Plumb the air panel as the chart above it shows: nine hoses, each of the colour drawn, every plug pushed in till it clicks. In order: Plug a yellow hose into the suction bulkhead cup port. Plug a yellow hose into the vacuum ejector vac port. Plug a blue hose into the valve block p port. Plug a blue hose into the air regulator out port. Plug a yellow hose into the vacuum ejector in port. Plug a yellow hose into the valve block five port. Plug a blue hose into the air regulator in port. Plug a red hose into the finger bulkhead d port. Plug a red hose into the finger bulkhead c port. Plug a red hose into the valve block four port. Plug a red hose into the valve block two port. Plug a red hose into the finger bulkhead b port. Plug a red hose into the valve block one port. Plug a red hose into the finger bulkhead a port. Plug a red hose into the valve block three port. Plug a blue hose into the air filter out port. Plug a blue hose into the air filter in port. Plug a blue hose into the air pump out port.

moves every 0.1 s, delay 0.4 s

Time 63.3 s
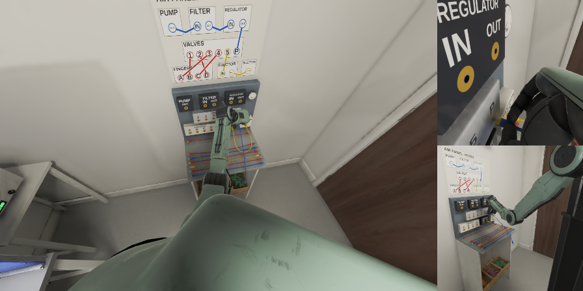C551 R530663432489584553598499521000t523542629i525566631m508554575r486552568e496637308 E435552

hold
hold
R498499502t504521488i505479485m500500501
R496499504t504523486i505477483
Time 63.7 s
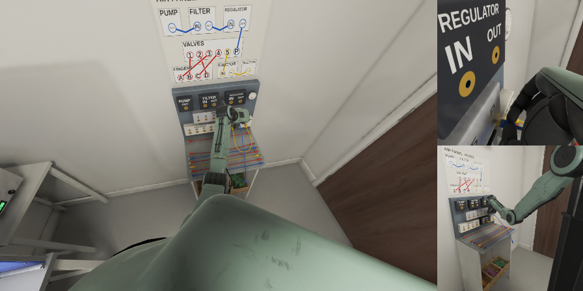C551 R530663432489584553598499521000t522542629i524566632m508554575r486552568e496637309 E435552

R494498506
R495497507
R495497507
R495499506
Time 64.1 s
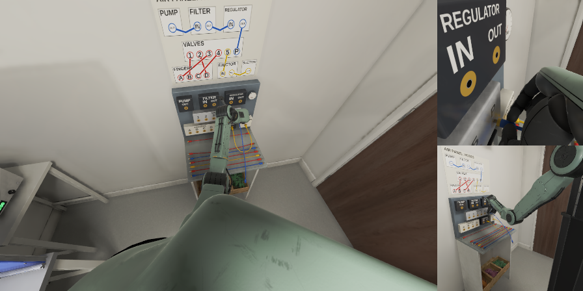C551 R529663433489584553598499521000t523542629i524567632m508554576r486552568e495636309 E435552

R496500506
R496499506
hold
R495498506
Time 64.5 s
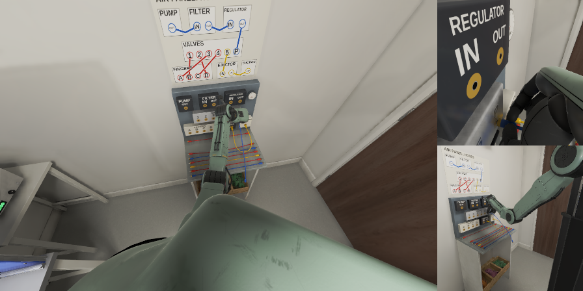C551 R529663434490584553598499520000t522543629i525567632m508554576r486552568e495635310 E435552

hold
R495498506501499500500
R495499507
hold
hold
